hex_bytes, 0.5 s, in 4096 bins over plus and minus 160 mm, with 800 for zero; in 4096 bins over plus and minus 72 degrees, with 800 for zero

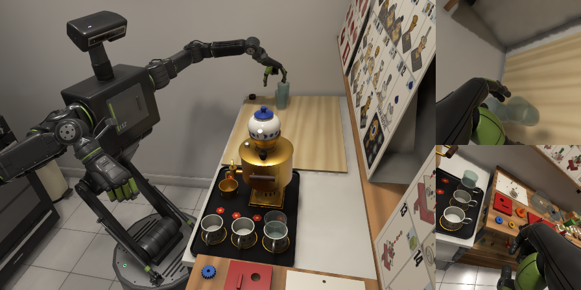R -318 569 627, 0 100 0, 83 0 -56, 8, tips 17 31 106, 18 64 108, 7 43 74, -10 41 66, -22 39 60. L 205 656 1468, -2 100 0, -96 -2 -27, 81, tips 15 2 124, 24 -94 125, 6 -94 126, -10 -40 66, -21 -39 59. Base. Camera 827, -7 56 82, 99 12 0

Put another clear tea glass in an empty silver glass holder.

8048007FF800800800EB980080080080080080080080080080080080080080080048545292A800800800278800800800800800800800800800800800800800800800800800800
